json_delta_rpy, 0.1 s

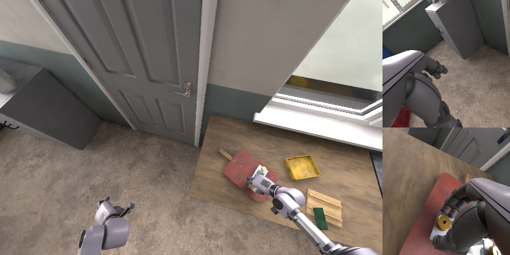R 202 -375 60, -1 0 -100, 87 49 -1, 41, tips 15 19 124, 23 75 125, 5 75 125, -11 40 66, -27 37 59. L 293 325 179, 12 1 -99, -61 -79 -9, 96, tips 15 12 123, 26 -105 124, 5 -106 125, -16 -106 122, -40 -102 103. Base. Head -15 63. Camera 221 -16 952, 44 -12 -89, -26 -97 0

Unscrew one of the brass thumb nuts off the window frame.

{"right": {"position": {"x": -0.3, "y": 0.5, "z": 0.0}, "rotation": {"roll": 0.1, "pitch": -0.2, "yaw": -9.0}}}
